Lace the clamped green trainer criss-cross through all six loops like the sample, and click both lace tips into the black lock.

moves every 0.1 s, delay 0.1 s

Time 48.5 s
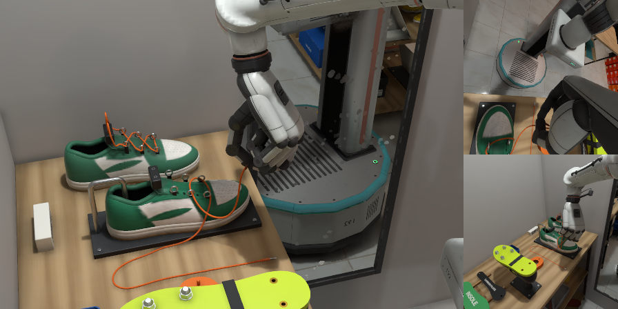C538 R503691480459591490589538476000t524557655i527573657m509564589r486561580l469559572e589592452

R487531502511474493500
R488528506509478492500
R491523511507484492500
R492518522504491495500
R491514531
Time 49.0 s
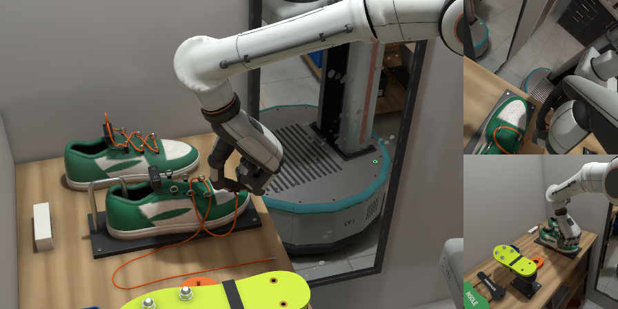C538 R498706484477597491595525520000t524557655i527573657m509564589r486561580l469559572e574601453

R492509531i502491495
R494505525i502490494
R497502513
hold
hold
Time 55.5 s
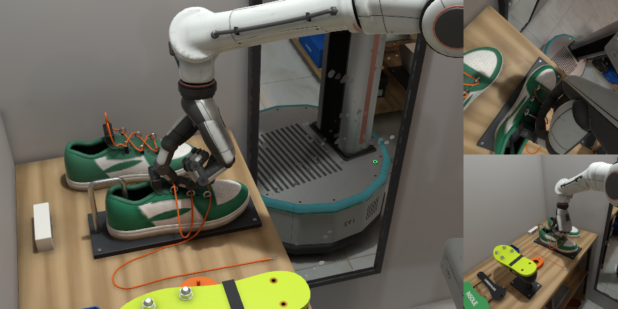C538 R469701484441576472577563506000t524557655i526575657m509564589r486561579l469560572e575602458

hold
hold
R502499501500502500500
R502499502500503500500
R501499504501502501500
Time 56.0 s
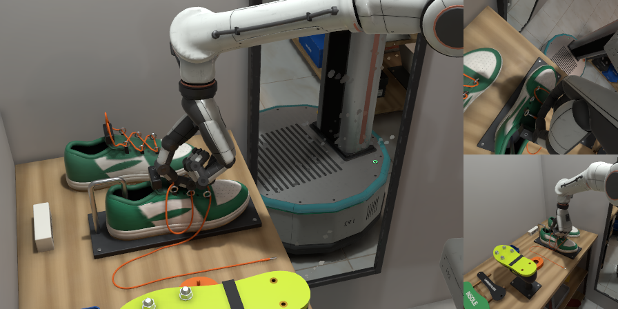C538 R470701484440576473578563504000t524558655i526575657m509564589r486561579l469560572e575602458

R500500506502500501500
R498501509503500501500
R497502510505500501500
R498501507507500501500
R500501503508500501500
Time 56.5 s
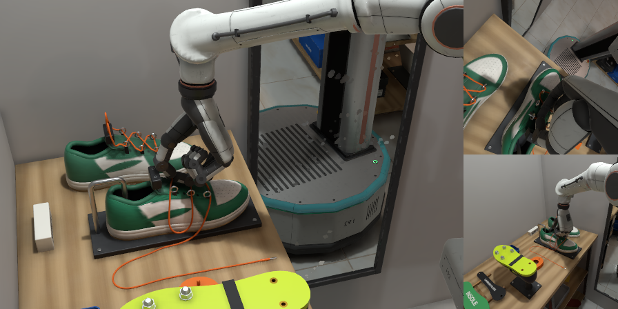C538 R468702489439577478577563509000t524558655i526575657m509564589r486561579l469560572e575602458

R501500500506500501500
hold
hold
hold
hold
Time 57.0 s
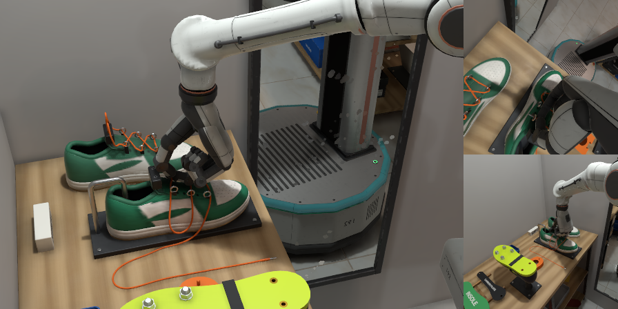C538 R468702489439577482576563513000t524558655i526575657m509564589r486561579l469560572e575601457

hold
hold
Ri504483489
Rt502511493i502490493m500500503r500499502l501499502
Rt500499498i500502498m500498509r500498505l501497507
Rt500492500i499509500m499498514r500497513l501496511
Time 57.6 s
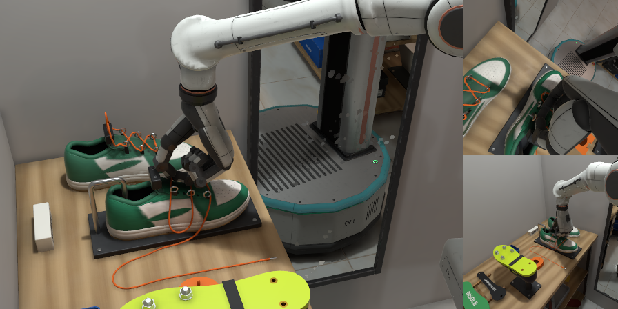C538 R468702489439577483576563513000t524557654i526576656m510563592r486560582l469558574e575601457

Rt500490501i499510501r500497511
Rt500490501m499500507
R500500500t500492501i499504501m500500503r500500503l501500502
Rt500494501i499502500m500500502
R500498500t500495502r500500501
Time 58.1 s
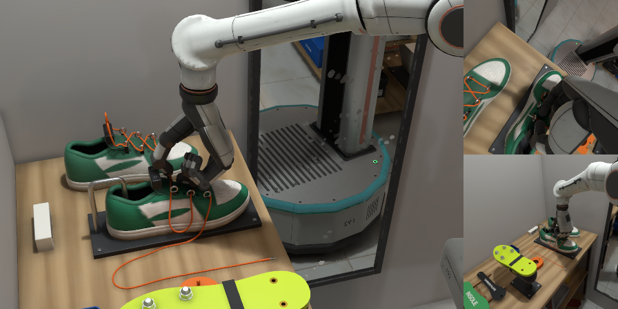C538 R469702489439577483576563513004t524549653i525585657m509562605r486557593l470555584e576601457

R503491500m500500501l500500501
R504486500i500499500
R504490500t500501500
Rt500503500
Rt500504500i500499500
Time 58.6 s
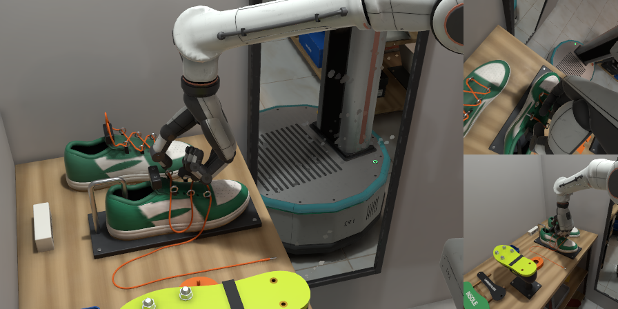C538 R470698489439577483576563512006t524546655i525585657m509562605r486557594l470555585e577600456

Rt500503500
hold
hold
R502498500
hold
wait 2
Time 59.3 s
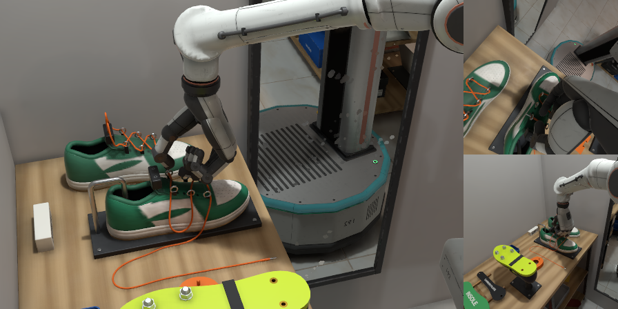C538 R470698490439577483576563512003t524549655i525585657m509562605r486557594l470555585e577600456

R498499506496496499500
R496499512493491498500
R495500515492489498500
R495501513491488499500
R495505508492489499500
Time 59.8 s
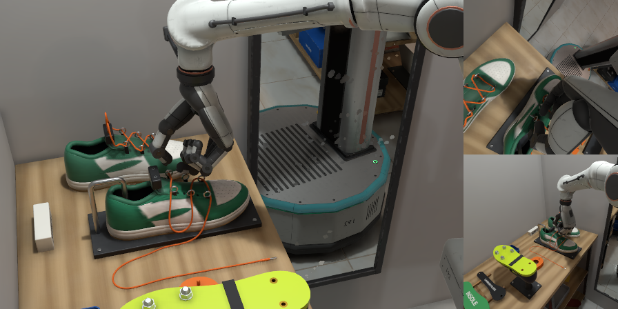C538 R468698494444576467576563516003t524549655i525585657m509562605r486557594l470555585e571607463

R496510504493491499500
R496512499
R498511497499499500500
R500506497
hold
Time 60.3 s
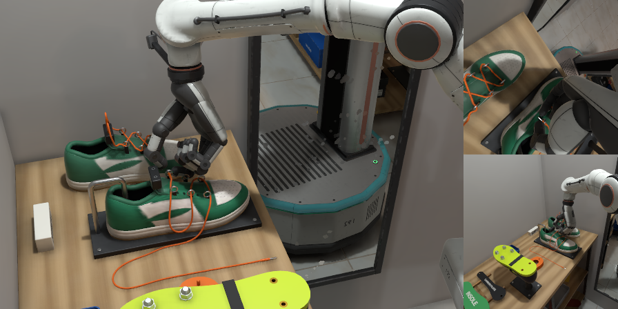C538 R466703494450574455575563519003t524549655i525585657m509562605r486557594l470555585e566613467

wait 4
R500499498
hold
hold
Rt500502500i500497500
Rt500504500i501495500
Ri501494500
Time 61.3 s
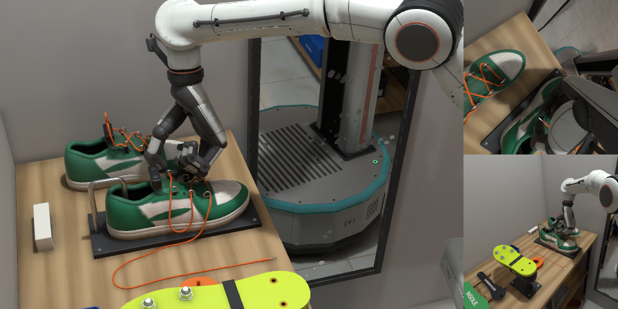C538 R466703494450574455575563519001t524551655i526584657m509562605r486557594l470555585e566613467

Rt500504499i501494499
Rt500504500i500494500
Ri500495500
Rt499504500i500495500
Rt499505499i500499499
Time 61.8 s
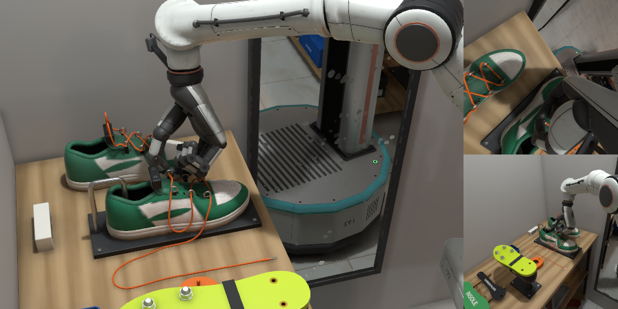C538 R466703494449574455575563519000t525555656i526576658m509562605r486557594l470555585e566613467

Rt500504497i501496497m500500499r500500499l501500499
Rt501507495i502492495m500500496r500500496l501500496
Rt500504498i501494498m500499495
R502498500i500496499m500500495r500500496l501500496
R501496501501500501500m500500496r500501496l500501497
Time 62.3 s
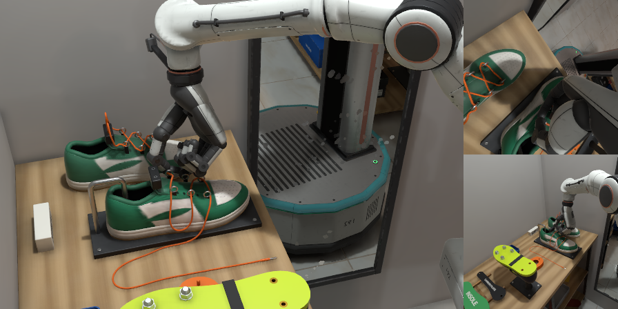C538 R466703494449574455575563519000t525557654i527574656m509561601r486557590l470555581e566613467

R500497505504503502500t500505497i501496498m500500496l500501497
R500498508508507502500t500506497i501495497m500500496r500501496l500501497
R500499510510509503500t500505497m500500496r499501496l501501497
R500496512510509503500t501506497m500500496r499501496l501501497
R504488516507506502500t501507496i501493496m500500496r499501496l500501497
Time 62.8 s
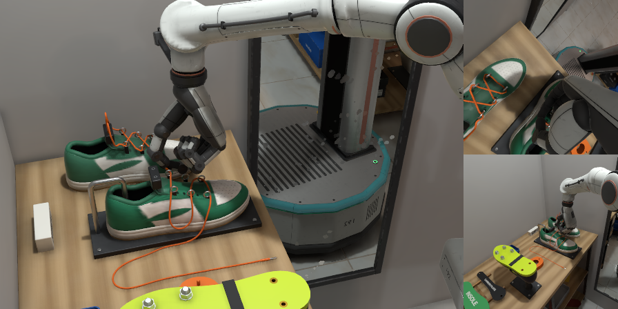C538 R465703499442576472575564518000t525557655i527574657m509562594r486558584l470557576e570608464

R509479518503503501500t501508496m500501496r500501497l500501497
R513477513499506503500t501507496l500501498
R514478504496512506500t501504498i501496498m500502498r500502498l500501498
R515476500494519507500t501505497i501495497l500501499
R515474500493525507500m500501499
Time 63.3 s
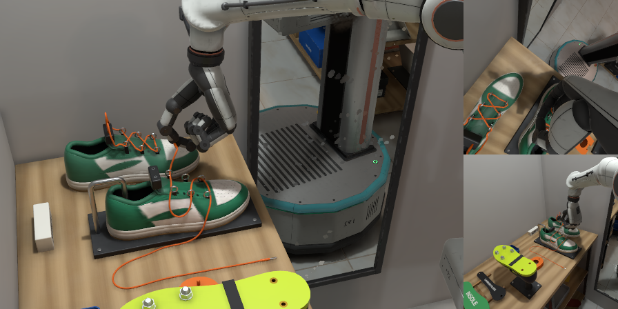C538 R470693505433572480572569506000t525557655i527574657m509563590r486560580l469559573e577602463

R515473500490528505500t501506497r499501499
R515473499487529501500t501507496i501493496
R513474501485528498500t501508496
R511476501484527497500t501510495i502491495
R511477502482526495500i502490494
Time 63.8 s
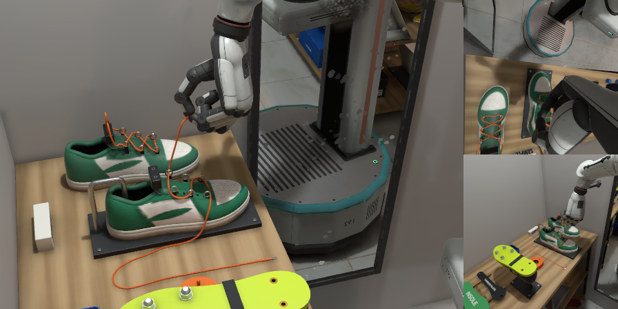C538 R477677506427568507556566450000t525557654i527574656m509564589r485561579l469559572e590594460

R511477502480525494500
R511479503479524494500
R512483503479524494500
R513495501479523494500
R513508499478523493500
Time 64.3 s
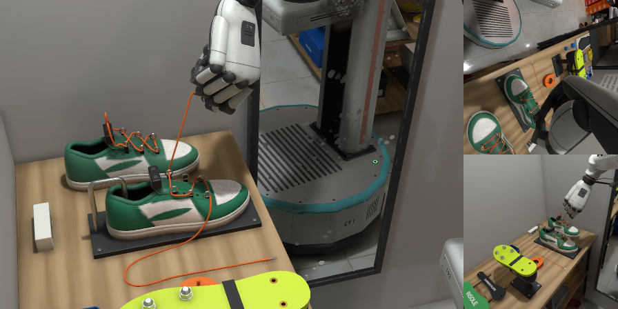C538 R485669507440579512527534410000t525557655i527574656m509564589r485561579l469559572e591595465

R512516499477522493500
R511517499477523494500
R511517499478523494500
R512518499479523494500
R513519499479524494500
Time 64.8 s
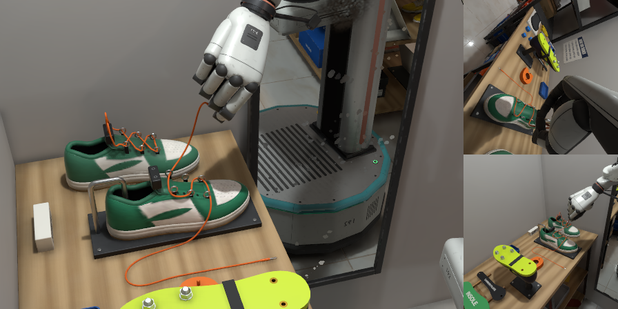C538 R491679506453588500485492402000t525557655i527573656m509564589r485561579l469559572e593596470

R513520498480525494500
R511521498481525494500
R508522499483525494500
R502525502485527493500
R495526503487528493500
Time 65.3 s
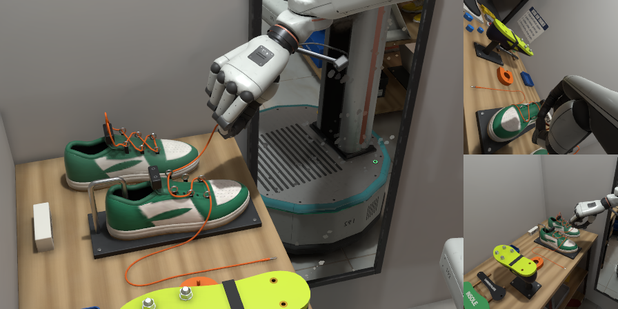C538 R495691505461591489439465429000t525557655i527573656m509564589r485561579l469559572e597595471

R491527503491529492500
R490526501495527490500
R494523495499523490500
R498518488501518491500
R504514478502511494500
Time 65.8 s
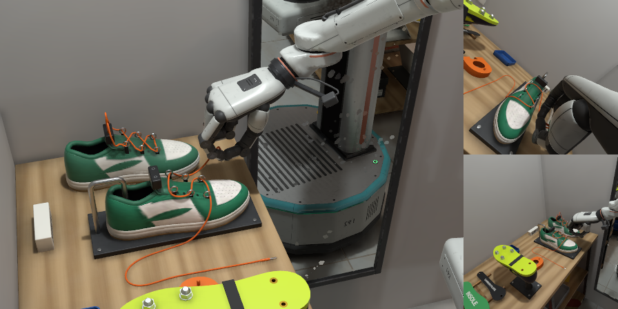C538 R492706504474596493409473470000t525557655i527573656m509564589r485561579l469559572e597593465

R507511472503504497500
R508508472502501499500
R507504476
R504501486
hold
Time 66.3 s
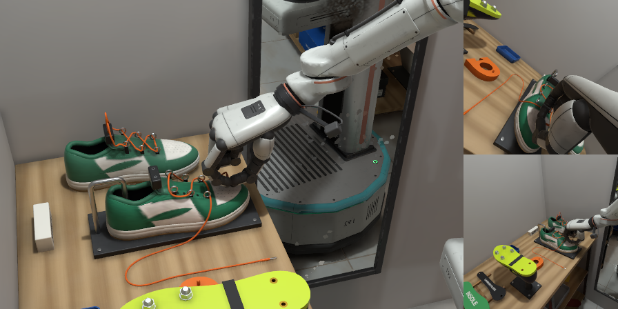C538 R495710492476597497407476473000t525557655i527573656m509564589r485561579l469559572e601590458

Rt502508496i502492495
Rt501505497i501495497m500500499r500501499
Rt501504498i501496498
hold
R501501499
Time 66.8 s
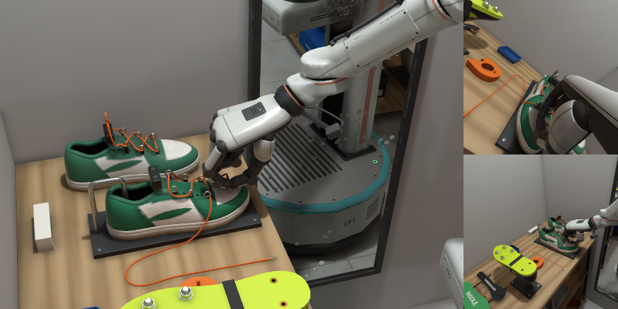C538 R495710492476597496407476473000t525557655i527574656m509564588r485561579l469559572e601590458

R500503499
R500505499
R500505499
R501504499t500502499i500498499
Rt500500499i500499500
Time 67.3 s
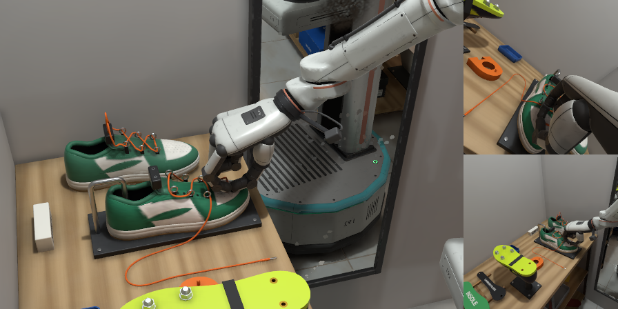C538 R495712492476597496407476473000t525557655i527574656m509564588r485561579l469559572e600590459

Rt500499500i500501500
Rt500498500i500502500
Rt500497500i500503500
Rt500494500i499508500m500499505r500498503l501498503
Rt500494500i499509500m500498510r500498505l500499505
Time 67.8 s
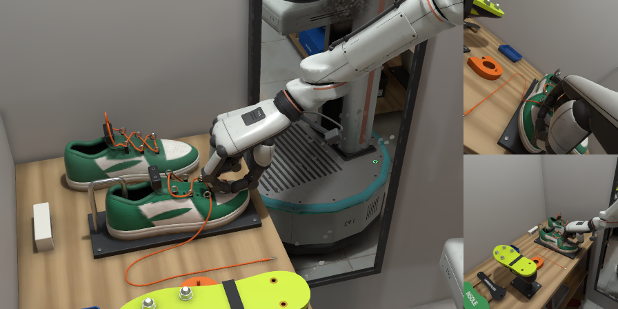C538 R495712492476597496407476473000t525553655i527577657m509563589r485561580l469559573e599590459

Rt500496500m500497511r500497510l501497508
Ri499503500m499499510l501498507
Rm499500507r500500505l500500504
R500499502m500500503r500500503l501500502
R498498507m500501503r500500503l501500502
